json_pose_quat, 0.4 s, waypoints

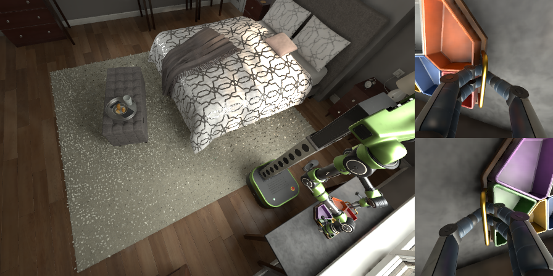R 447 -179 775, 0 26 -97, -1 97 26, 0, tips 0 -6 146, 12 7 147, -12 5 147. L 445 158 775, 0 -26 -97, 0 97 -26, 0, tips 0 5 145, 12 -4 146, -12 -3 147. Base. Camera 40 -1087 2152, -40 28 -87, 44 89 9
{"right": {"position": [0.447, -0.179, 0.775], "rotation": [0.000, 0.004, -0.991, -0.131], "gripper": 0.000, "thumb": [0.000, -0.006, 0.146], "index": [0.012, 0.007, 0.147], "middle": [-0.012, 0.005, 0.147]}, "left": {"position": [0.445, 0.158, 0.775], "rotation": [0.000, 0.002, -0.991, 0.132], "gripper": 0.000, "thumb": [0.000, 0.005, 0.145], "index": [0.012, -0.004, 0.146], "middle": [-0.012, -0.003, 0.147]}, "base": [0.000, 0.000, 0.000]}

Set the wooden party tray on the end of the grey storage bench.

{"right": {"position": [0.447, -0.178, 0.784], "thumb": [0.000, 0.012, 0.136], "index": [0.012, -0.007, 0.140], "middle": [-0.012, -0.010, 0.139]}, "left": {"position": [0.445, 0.158, 0.784], "thumb": [0.000, -0.025, 0.124], "index": [0.012, 0.019, 0.132], "middle": [-0.012, 0.023, 0.130]}}
